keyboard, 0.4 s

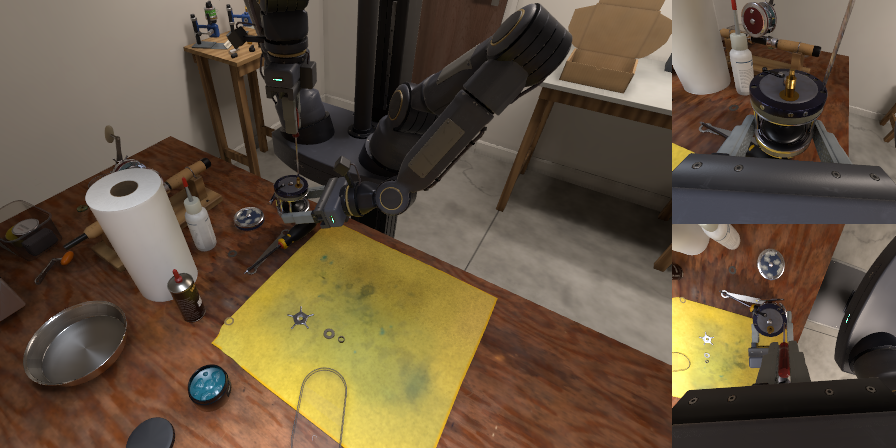R -81 343 633, -1 100 0, 21 0 98, 11. L -89 522 606, -91 34 25, 27 0 96, 69. Base. Camera 594, 0 69 73, 100 0 0

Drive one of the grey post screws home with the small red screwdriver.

R> d1 s2 q51 x11 L> x10
